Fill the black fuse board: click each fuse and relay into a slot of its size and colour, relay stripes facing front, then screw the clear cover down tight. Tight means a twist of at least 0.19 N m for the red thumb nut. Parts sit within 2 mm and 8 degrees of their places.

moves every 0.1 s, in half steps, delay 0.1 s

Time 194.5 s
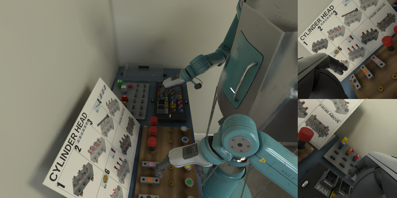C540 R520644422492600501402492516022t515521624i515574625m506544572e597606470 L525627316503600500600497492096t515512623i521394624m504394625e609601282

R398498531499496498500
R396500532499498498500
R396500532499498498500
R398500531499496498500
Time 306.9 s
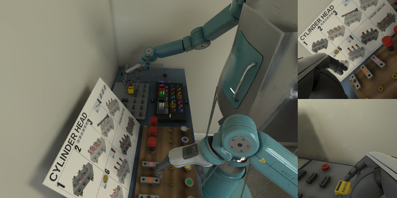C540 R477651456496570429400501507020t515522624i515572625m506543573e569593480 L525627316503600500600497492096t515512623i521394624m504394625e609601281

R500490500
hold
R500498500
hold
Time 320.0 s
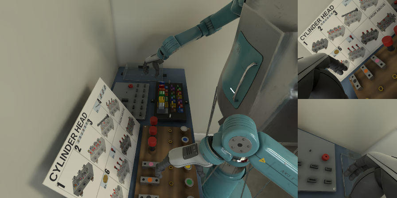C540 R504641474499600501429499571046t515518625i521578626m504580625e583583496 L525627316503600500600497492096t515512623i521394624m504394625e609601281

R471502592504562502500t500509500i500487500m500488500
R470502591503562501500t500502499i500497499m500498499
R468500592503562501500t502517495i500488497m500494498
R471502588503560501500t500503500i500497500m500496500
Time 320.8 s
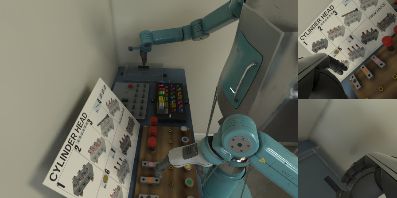C540 R494642507500600504501496600018t515530624i521563625m504564625e566585486 L525627316503600500600497492096t515512623i521394624m504394625e609601282

R497506509i500502500
Rt499493502
hold
hold
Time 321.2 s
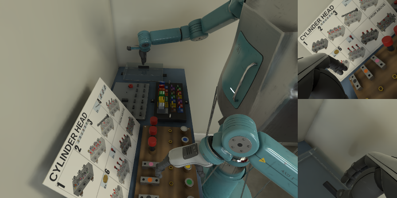C540 R494643509500600504502496600017t515531624i521563625m504564625e566585486 L525627316503600500600497492096t515512623i521394624m504394625e609601282

R500508500
R499516498
R501528497
R502534499
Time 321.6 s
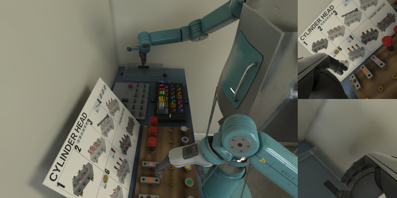C540 R494644509500600504502496600018t515531624i521563625m504564625e566586485 L525627316503600500600497492096t515512623i521394624m504394625e609601282

R500528500
R500518500
hold
hold
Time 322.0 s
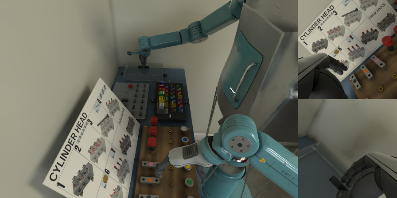C540 R494650509500600504502496600018t515531624i521563625m504564625e565587483 L525627316503600500600497492096t515512623i521394624m504394625e609601282

hold
Rt500505500i500496500m500495500
hold
Rt500505500m500495500
Rt500505500i500496500m500495500
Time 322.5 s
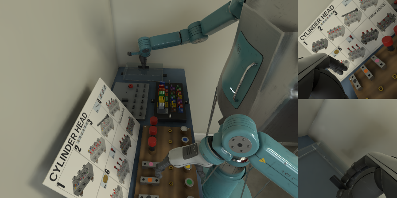C540 R494650509500600504502496600010t515534624i521560625m504560625e565587483 L525627316503600500600497492096t515512623i521394624m504394625e609601282

Rt500504500i500496500m500495500
Rt500505500i500496500m500495500
Rt500499500i500496500m500494500
Rt500501499i500499500m500499499
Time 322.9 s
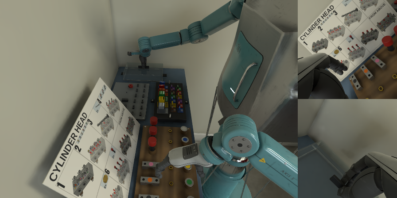C540 R494650509500600504502496600004t515537625i521557625m504555626e565587483 L525627316503600500600497492096t515512623i521394624m504394625e609601282

Rt503523490i499487494m500492495
R499502498t506543475i498475486m501487491
Rt510553461i498467478m501481488
Rt509551462
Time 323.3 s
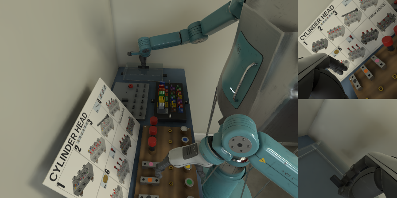C540 R494650508500600504502496600000t516540624i521554624m507554625e565587483 L525627316503600500600497492096t515512623i521394624m504394625e609601282

R500492500
R500480500m500481488
R500458500e505484521
R501436502
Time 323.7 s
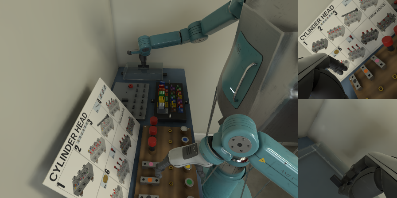C540 R494646508500600504502496600000t515540623i521554624m504554625e566586485 L525627316503600500600497492096t515512623i521394624m504394625e609602282

R504424492500496500500
R511428478500490500500
R520448465502480499500
R524474457500470500500
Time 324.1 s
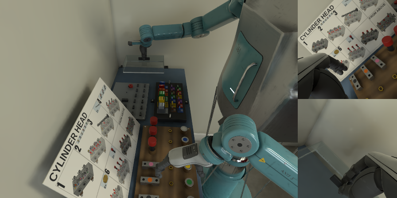C540 R496632504499600505494495600000t515540623i521554625m505554625e570583491 L525627316503600500600497492096t515512623i521394624m504394625e608602281

R528492452499464498500
R529498446499462498500
R530500441500462500500
R531500440500462500500
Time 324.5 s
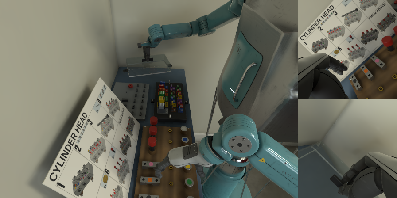C540 R502631493498600504467495594000t515540623i521554625m505554625e579583495 L525627316503600500600497492096t515512623i521394624m504394625e608602281

R533500441499460498500
R533500441499460498500e529484521
R533500441500462500500
R533498441500462500500
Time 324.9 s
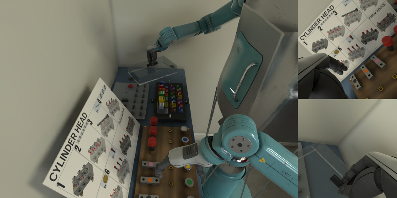C540 R509631480497600504441495581000t515540623i521554625m505554625e586580499 L525627316503600500600497492096t515512623i521394624m504394625e608602281

R531498440499462498500
R531500440499462498500
R533500441498462501500
R533498441498462501500
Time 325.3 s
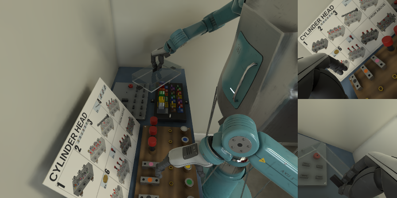C540 R516631467496600503421495561000t515540623i521554625m505554625e590579502 L525627316503600500600497492096t515512623i521394624m504394625e608602281

R531498440499462498500
R531500440499460498500
R531500440500460500500
R533500441500462500500
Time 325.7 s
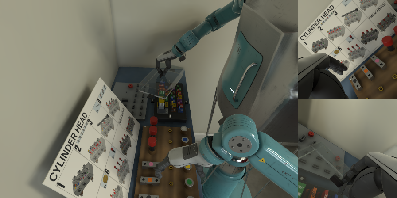C540 R522631456496600502408496539000t515540623i521554624m505554625e592578502 L525627316503600500600497492096t515512623i521394624m504394625e608602281

R530498445500462500500e501492504
R527498450499462498500
R522498458499466498500
R518502466500474500500t508549463i498467478
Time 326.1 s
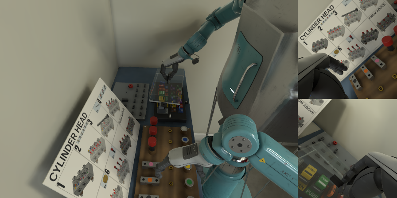C540 R528631443496600501400496509000t515540623i521554624m505554625e593576503 L525627316503600500600497492096t515512623i521394624m504394625e608602281

R514504474500484500500
R511508480
R507508488
hold
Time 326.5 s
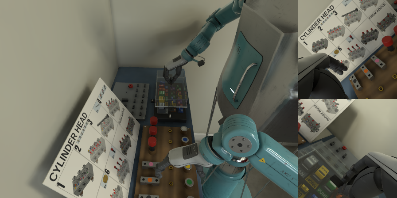C540 R531633439496600500400496502000t515540623i521554624m505554625e594578502 L525627316503600500600497492096t515512623i521394624m504394625e608602281

hold
hold
R500504500498500504500
R500510500496500505500
R502516499498500504500
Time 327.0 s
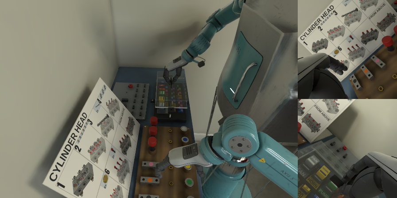C540 R530634439494600499400494502000t515540623i521554624m505554625e595579502 L525627316503600500600497492096t515512623i521394624m504394625e608602281

R500518500
R500518500
R500516500
R500514500
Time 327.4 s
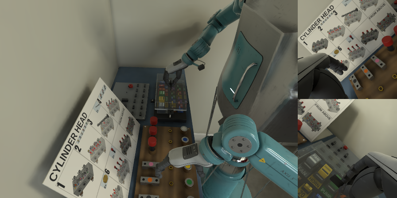C540 R530638439493600499400493502000t515540623i521554624m505554625e596580501 L525627316503600500600497492096t515512623i521394624m504394625e608602281

R500512500
R500508500
R500506500
hold
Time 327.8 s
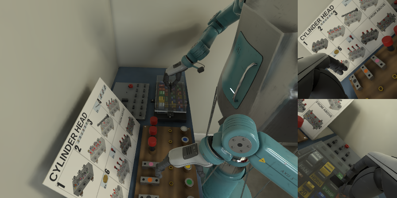C540 R530640439493600499400493502000t515540623i521554624m505554625e596581501 L525627316503600500600497492096t515512623i521394624m504394625e608602281

hold
hold
R500504500
R500510500
R502514499
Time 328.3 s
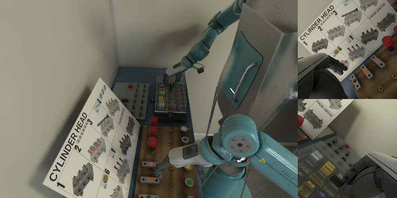C540 R530641439493600499400493502000t515540623i521554624m505554625e596581501 L525627316503600500600497492096t515512623i521394624m504394625e608602281

R502514499
R500512500
R500510500
hold
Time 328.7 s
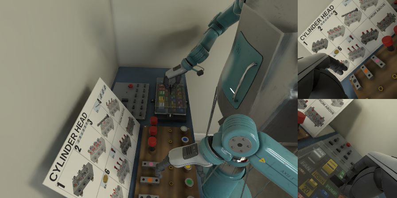C540 R530644439493600499400493502000t515540623i521554624m505554625e597582500 L525627316503600500600497492096t515512623i521394624m504394625e608602281

hold
R500498500 L497502499
hold
L500500500
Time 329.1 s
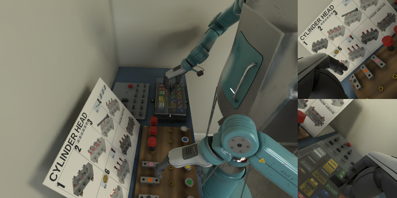C540 R530644439493600499400493502000t515540623i521554624m505554625e597582500 L525627316503600500600497492096t515512623i521394624m504394625e608602281

hold
R500500500t506544471i498471482m501483490
R500502500t502521491i499487494m500493496
R500504500t500499500i500501500m501500500
R500496500i500501500m501501500
